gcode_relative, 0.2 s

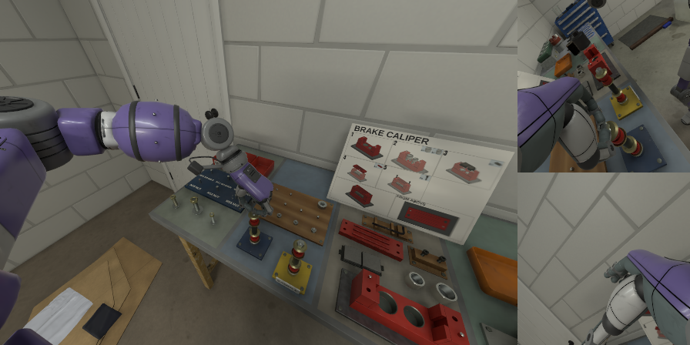R 458 -225 469, 37 92 -9, 91 -35 22, 96, tips 15 -12 123, 21 106 124, 4 106 125, -13 107 122. L 414 134 150, 0 1 -100, 13 99 1, 4, tips 19 -33 107, 18 -59 108, 7 -45 62, -10 -43 55. Base. Camera 141 29 523, 74 26 -63, 33 -94 0

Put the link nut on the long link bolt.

T2 G91 G1 X-0.5 Y-0.5 Z0.0 A0.0 B0.0 C-22.1 S0.0
